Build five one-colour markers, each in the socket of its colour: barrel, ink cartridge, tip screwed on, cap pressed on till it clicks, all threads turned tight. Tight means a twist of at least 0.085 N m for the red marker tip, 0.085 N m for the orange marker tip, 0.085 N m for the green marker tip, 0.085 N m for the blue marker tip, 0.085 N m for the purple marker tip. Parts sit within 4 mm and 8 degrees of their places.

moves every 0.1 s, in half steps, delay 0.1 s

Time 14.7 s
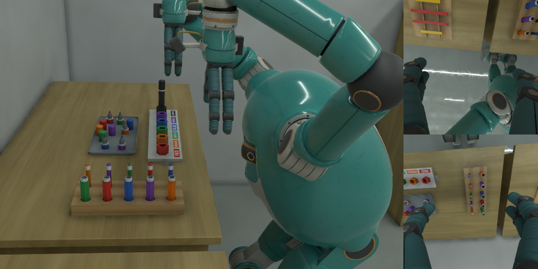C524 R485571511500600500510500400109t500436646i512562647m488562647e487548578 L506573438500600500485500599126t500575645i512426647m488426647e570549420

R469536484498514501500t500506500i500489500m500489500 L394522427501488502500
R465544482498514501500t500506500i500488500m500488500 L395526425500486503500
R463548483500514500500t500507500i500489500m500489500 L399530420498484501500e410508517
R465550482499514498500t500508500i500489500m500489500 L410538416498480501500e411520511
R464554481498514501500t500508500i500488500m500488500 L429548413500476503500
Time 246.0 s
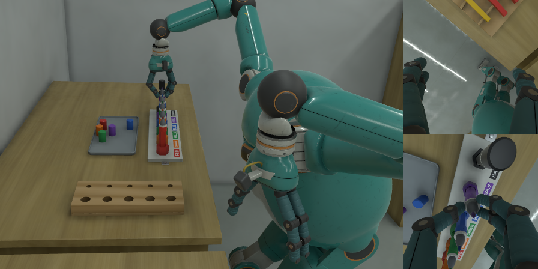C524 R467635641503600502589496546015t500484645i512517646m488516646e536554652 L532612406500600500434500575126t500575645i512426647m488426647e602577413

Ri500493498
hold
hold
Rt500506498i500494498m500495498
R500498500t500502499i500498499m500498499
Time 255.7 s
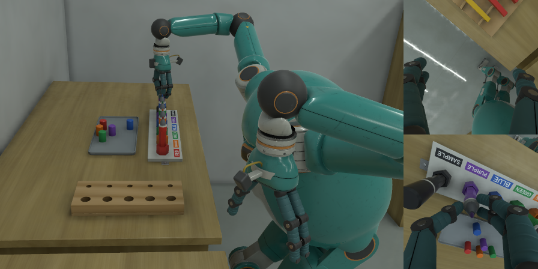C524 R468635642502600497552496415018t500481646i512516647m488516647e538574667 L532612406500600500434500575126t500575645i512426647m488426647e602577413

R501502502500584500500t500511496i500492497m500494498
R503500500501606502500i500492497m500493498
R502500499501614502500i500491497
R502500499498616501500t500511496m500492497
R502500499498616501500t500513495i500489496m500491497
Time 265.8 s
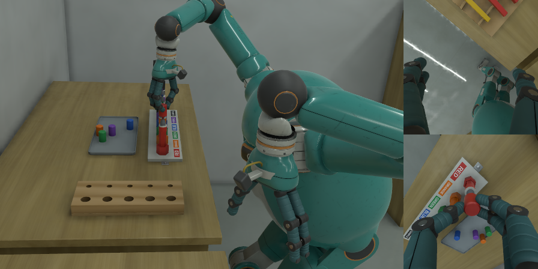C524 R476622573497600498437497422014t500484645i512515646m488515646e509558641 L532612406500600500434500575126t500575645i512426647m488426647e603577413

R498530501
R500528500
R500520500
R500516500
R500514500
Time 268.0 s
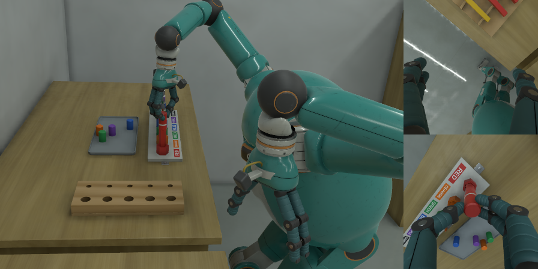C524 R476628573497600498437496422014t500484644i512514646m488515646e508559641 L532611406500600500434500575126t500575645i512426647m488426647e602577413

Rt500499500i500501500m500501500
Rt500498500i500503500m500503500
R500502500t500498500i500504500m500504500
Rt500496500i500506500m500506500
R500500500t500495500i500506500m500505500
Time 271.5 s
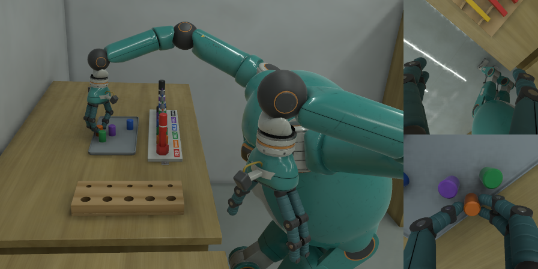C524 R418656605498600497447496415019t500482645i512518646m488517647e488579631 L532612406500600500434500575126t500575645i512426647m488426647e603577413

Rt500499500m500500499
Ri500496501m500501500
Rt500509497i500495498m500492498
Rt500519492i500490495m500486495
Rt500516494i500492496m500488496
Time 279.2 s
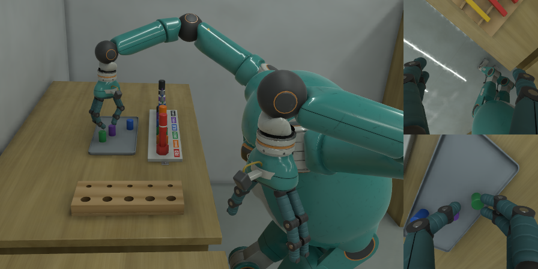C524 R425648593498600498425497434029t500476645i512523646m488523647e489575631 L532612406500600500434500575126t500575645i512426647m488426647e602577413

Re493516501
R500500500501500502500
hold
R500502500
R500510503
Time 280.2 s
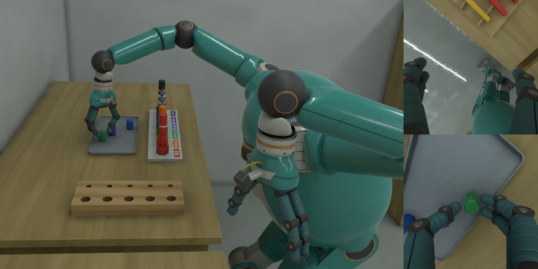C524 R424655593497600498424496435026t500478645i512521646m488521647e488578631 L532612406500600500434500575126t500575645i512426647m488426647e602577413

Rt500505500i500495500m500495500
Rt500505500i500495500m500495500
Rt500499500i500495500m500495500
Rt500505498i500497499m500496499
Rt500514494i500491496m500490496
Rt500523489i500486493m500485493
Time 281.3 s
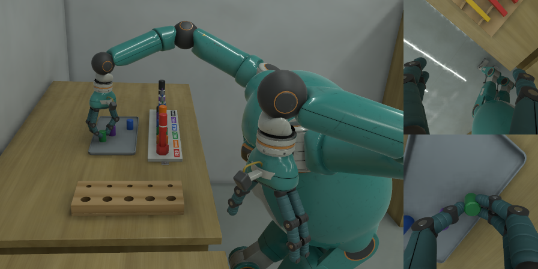C524 R424655593497600498424496435014t500484644i512515646m488516646e488578631 L532612406500600500434500575126t500575645i512426647m488426647e602577413

R503478500
R507456502500498500500
R527446511500494500500
R550446521500488500500
R574440530500484500500
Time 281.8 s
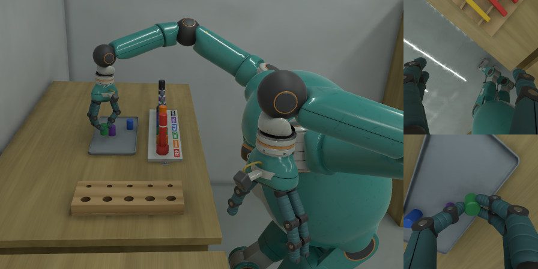C524 R428646595496600498426496433014t500484644i512515646m488516646e493574637 L532612406500600500434500575126t500575645i512426647m488426647e602577413

R587436534502482499500
R594436537502480499500
R594436537500480500500
R596436538499480498500
R593440538500480497500
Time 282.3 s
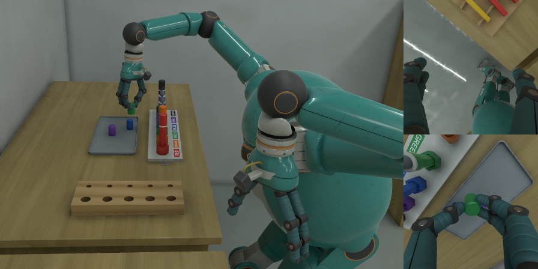C524 R449631603496600498438495422014t500484644i512515646m488516646e509573653 L532612406500600500434500575126t500575645i512426647m488426647e602577413

R577450530502482499500
R559460522502488499500
R533478512500494497500
R511494504
hold
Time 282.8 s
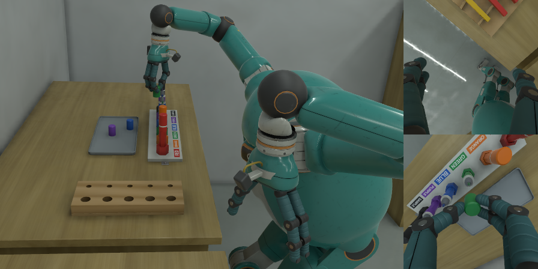C524 R467619610496600497449496414014t500484644i512515646m488516646e521578663 L532611406500600500434500575126t500575645i512426647m488426647e602577413

hold
R512502493
R525506487498500501500
R525508487
R516510492497500500500
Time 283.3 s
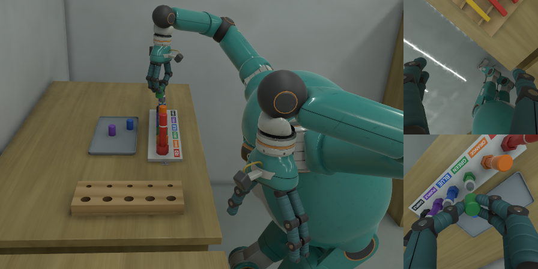C524 R470619609496600497449496414014t500484644i512515646m488516646e522579664 L532612406500600500434500575126t500575645i512426647m488426647e602577413

R509514495
R503522497
R500526500
R498530501
R500526500
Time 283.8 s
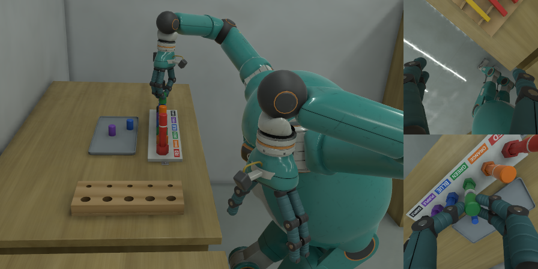C524 R473624608497600496449495414014t500484644i512515646m488516646e523581665 L532612406500600500434500575126t500575645i512426647m488426647e602577413

R500520500
R500516500
R500514500
R500516500
R500520500
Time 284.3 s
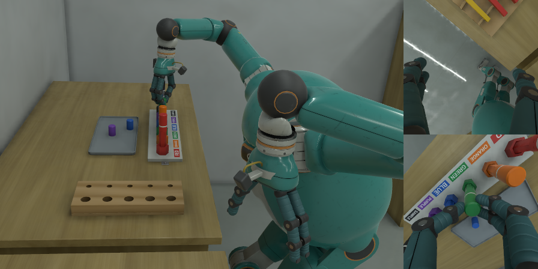C524 R472629608496600496449494414014t500484644i512515646m488516646e523582666 L532611406500600500434500575126t500575645i512426647m488426647e602577413

R501524502
R501526502
R500524503
hold
hold
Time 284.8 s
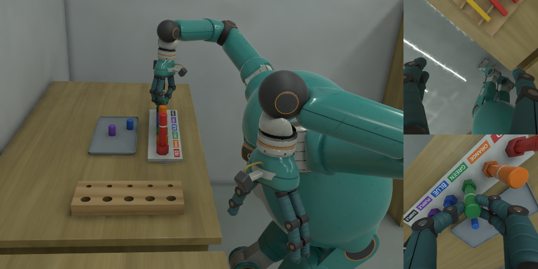C524 R472630608495600496449494414013t500484644i512514645m488515645e524582666 L532612406500600500434500575126t500575645i512426647m488426647e602577413

R501512502
R501504502
R498496501
R500490500
R500490500
hold
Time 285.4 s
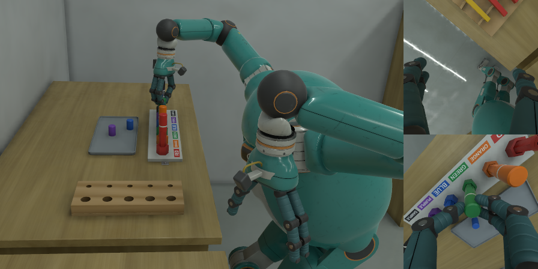C524 R472629608496600496449494414013t500484644i512514645m488516646e523582666 L532612406500600500434500575126t500575645i512426647m488426647e602577413

R500498500
hold
Rt500517493i500488496m500486496
R500506500t500506498i500496499m500495499
R500512500t500499500i500501500m500501500
Rt500498500i500502500m500502500
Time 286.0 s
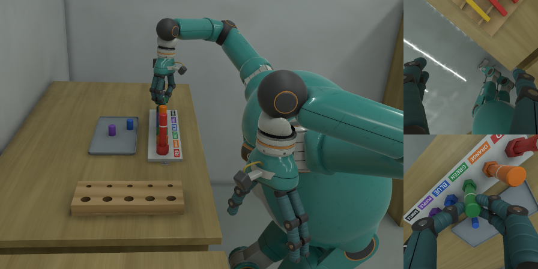C524 R472629608496600496449494414015t500483645i512515646m488516647e523581666 L532611406500600500434500575126t500575645i512426647m488426647e602577413

Rt500497500i500503500m500503500
Rt500496500i500504500m500504500
Rt500495500i500507500m500505500
hold
R498494501m500502500
R494464502500502500500i500502501
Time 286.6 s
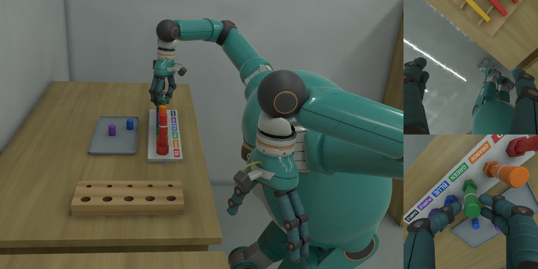C524 R472630608496600496449495414028t500477645i512522646m488523647e523582666 L532611406500600500434500575126t500575645i512426647m488426647e602577413

R487440506500504500500
R469454512500510500500
R452490521502516499500
R434536530502522499500
R422572538502526499500
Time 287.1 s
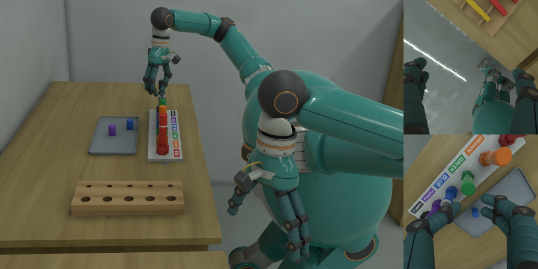C524 R464622611497600496441495419029t500476645i512523647m488523647e520578663 L532612406500600500434500575126t500575645i512426647m488426647e602577413

R419594540502528499500e466506484
R422598538502526499500e464506481
R431590533500522500500
R446568526501518502500
R472538513
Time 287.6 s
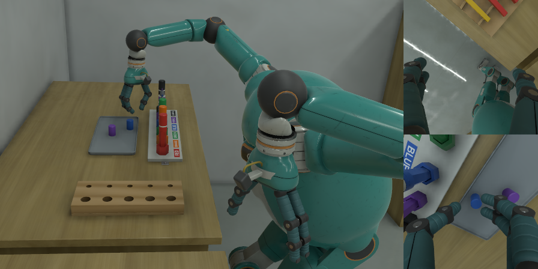C524 R446643620498600497425497434029t500476645i512523647m488523647e512578658 L532612406500600500434500575126t500575645i512426647m488426647e603577413

hold
hold
R500500500
R500502500
R500510500498502501500
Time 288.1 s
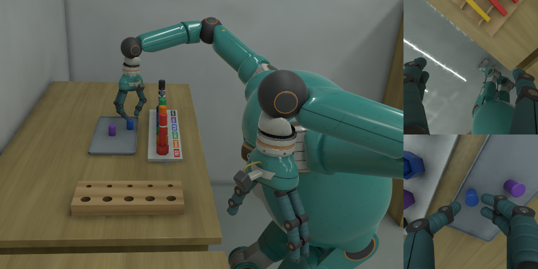C524 R442648622498600498423497437029t500476645i512523647m488523647e509578656 L532611406500600500434500575126t500575645i512426647m488426647e603577413

R500520497
R502528499
R500530500t500503500i500495500m500496500
R500522500t500504500i500494500m500495500
R499510498
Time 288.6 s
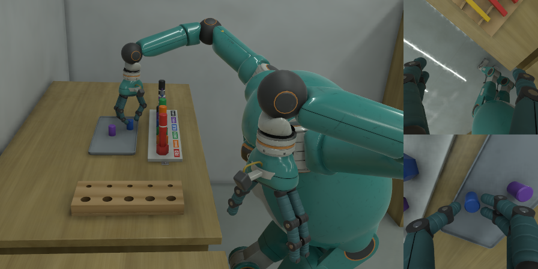C524 R442654622497600497422496438028t500477645i512523647m488522647e509579656 L532612406500600500434500575126t500575645i512426647m488426647e602577413

R500504500t500504501i500494500m500495500
Rt500504501i500494500m500495500
Rt500504500i500494500m500495500
Rt500502499i500498499m500499499
Rt500510496i500493497m500493497
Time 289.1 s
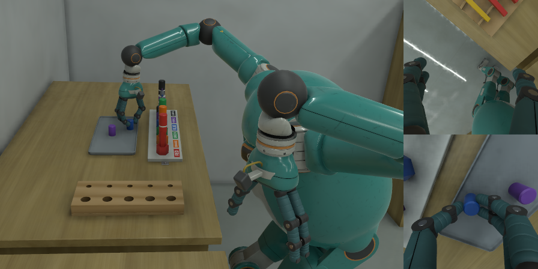C524 R442655622497600497422496437017t500481646i512515648m488517647e508579656 L532612406500600500434500575126t500575645i512426647m488426647e603577413

Rt500519492i500486494m500487495
Rt500524488i500482492m500482493
hold
Rt500522489i500481492m500482493
hold
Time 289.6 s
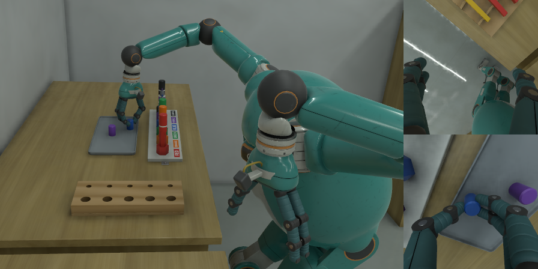C524 R442655622497600497422496437014t500484645i512515647m488516646e508579656 L532612406500600500434500575126t500575645i512426647m488426647e602577413

R500496500
R503482500
R507464502500498500500
R522448505500494500500
R539438510500490500500
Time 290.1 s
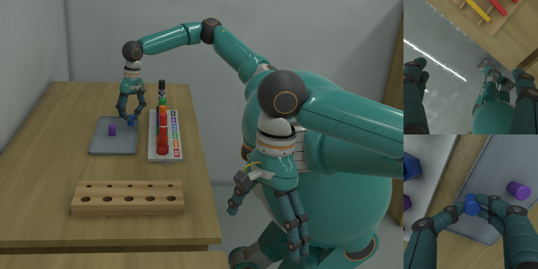C524 R443650622497600497423496437014t500484645i512515647m488515646e510579657 L532612406500600500434500575126t500575645i512426647m488426647e602577413

R554424515500488500500
R564416518500486500500
R568412520498486501500
R565414519499486498500
R554430515499486498500
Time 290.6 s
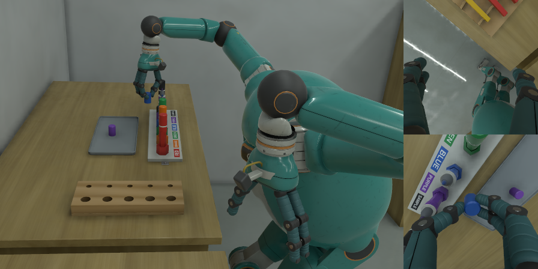C524 R459628627496600496431494428014t500484645i512515647m488515646e523582666 L532612406500600500434500575126t500575645i512426647m488426647e603577413

R540448511499490498500
R521470506
R507490502502498499500
hold
hold
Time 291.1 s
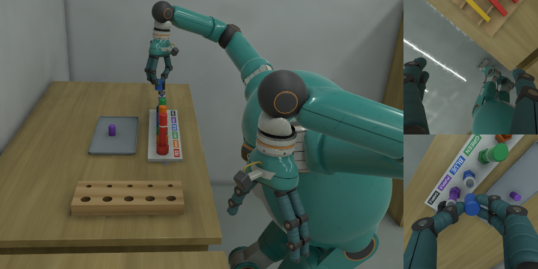C524 R467619629497600496436495423014t500484645i512515647m488515646e528585669 L532612406500600500434500575126t500575645i512426647m488426647e603577413

R510504490499500498500
R519506482
R519508482
R514510489
R506516495
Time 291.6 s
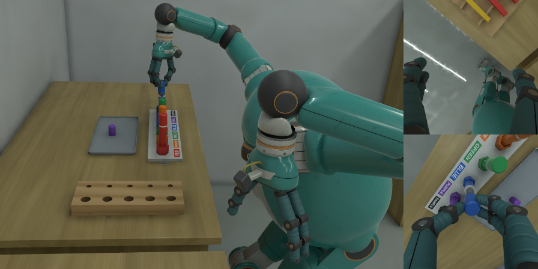C524 R470620626497600496436495423014t500484645i512515647m488515646e528586669 L532612406500600500434500575126t500575645i512426647m488426647e602577413

R502520499
R500526500
R500530500
R500526500
R500520500
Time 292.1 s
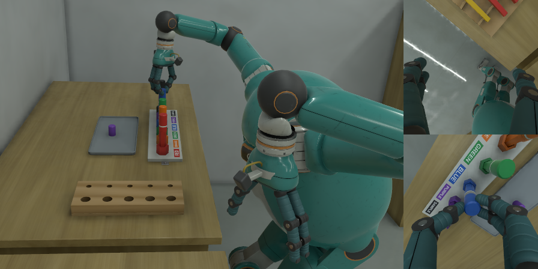C524 R471627625497600496436495423014t500484645i512515647m488515646e530588670 L532612406500600500434500575126t500575645i512426647m488426647e602577413

R500516500
R501514502
R501516502
R500522500499500498500t500521491i500480491
R500526500
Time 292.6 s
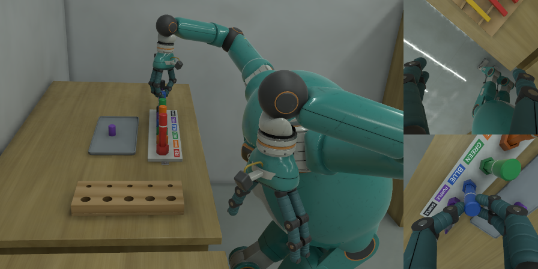C524 R470629625496600495436494423013t500484644i512515646m488515646e531589671 L532612406500600500434500575126t500575645i512426647m488426647e603577413

R500528503t500522490i500482492m500483493e506498501
hold
hold
hold
R501512502
R501504502
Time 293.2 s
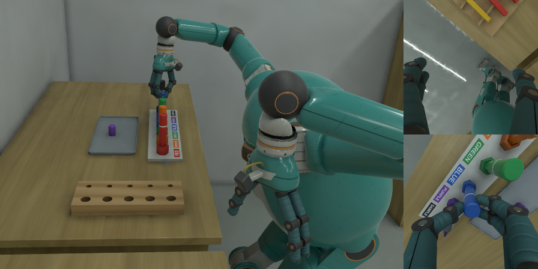C524 R470630625497600495436494423013t500484645i512515646m488514645e531588671 L532612406500600500434500575126t500575645i512426647m488426647e602577413

R500496500
R500490500
R500490500
hold
hold
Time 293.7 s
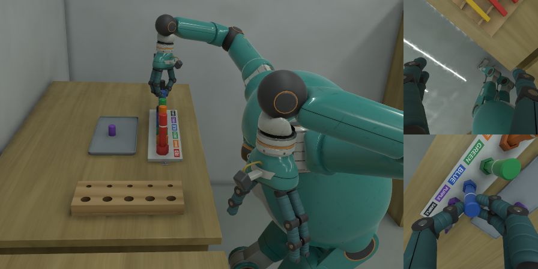C524 R470629625497600495436495423013t500484645i512515646m488514645e531588670 L532611406500600500434500575126t500575645i512426647m488426647e602577413

hold
R500506500t500512496i500490497m500492498
R500510500t500499500i500499500m500499500
R500508500t500499500i500501500m500501500
Rt500498500i500503500m500503500
Rt500497500i500504500m500504500
Rt500496500i500506500m500506500
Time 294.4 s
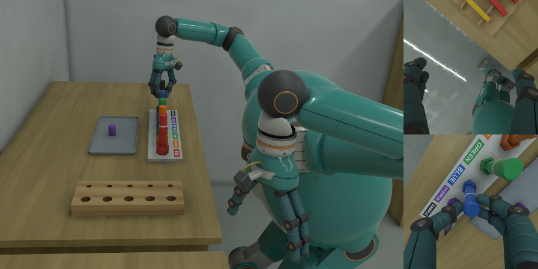C524 R470630625497600495436494423018t500481645i512517646m488516646e531588671 L532611406500600500434500575126t500575645i512426647m488426647e602577413

Rt500495500i500506500m500506501
R500494500t500497500i500504500
R500466500
R497438497m500501500
R484438493500502500500
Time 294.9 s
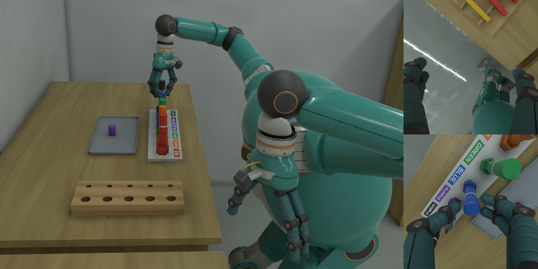C524 R470625625497600495436494423029t500476645i512523647m488523647e529587670 L532611406500600500434500575126t500575645i512426647m488426647e602577413

R467458485500504500500
R444492476502506499500
R425522465503506500500
R413546460503508500500
R407560459501510502500
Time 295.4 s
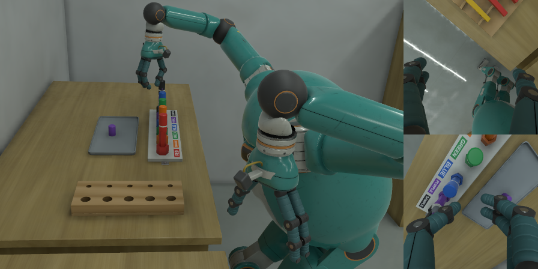C524 R459620620498600496433495426030t500476645i512523647m488523647e520579663 L532611406500600500434500575126t500575645i512426647m488426647e602577413

R407568459501508502500
R412572461501508502500e427494439
R418574463501508502500
R431570469500506500500
R455560480
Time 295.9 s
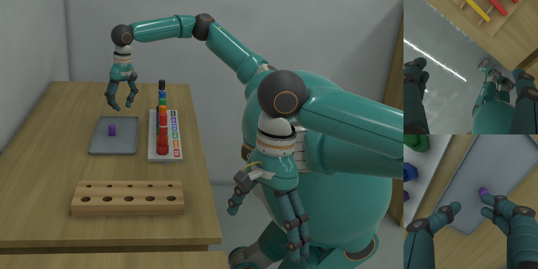C524 R435638609498600498427497431030t500476645i512523647m488523647e501574647 L532611406500600500434500575126t500575645i512426647m488426647e602577413

R481548492500502503500
R496526498
hold
R500500500
hold
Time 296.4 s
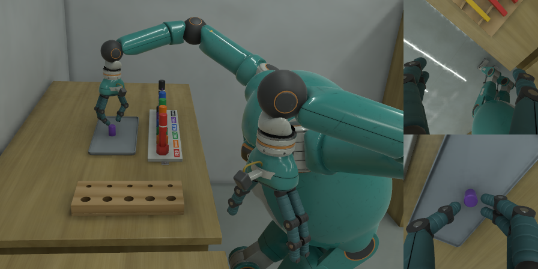C524 R429648606498600498426497433030t500476645i512523647m488523647e495576641 L532611406500600500434500575126t500575645i512426647m488426647e602577413

R500502500
R501510502
R501522502
R500528503
R500530500t500504500i500496500m500496500
R500522500t500505500i500495500m500495500
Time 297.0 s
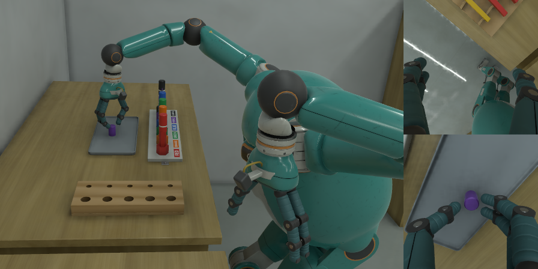C524 R429652607498600498426497433030t500476645i512523647m488523647e495577641 L532612406500600500434500575126t500575645i512426647m488426647e602577413

R500510500t500505500
Rt500505500i500495500m500495500
Rt500505500i500495500m500495500
Rt500505500i500495500m500495500
Rt500504499i500497499m500497499
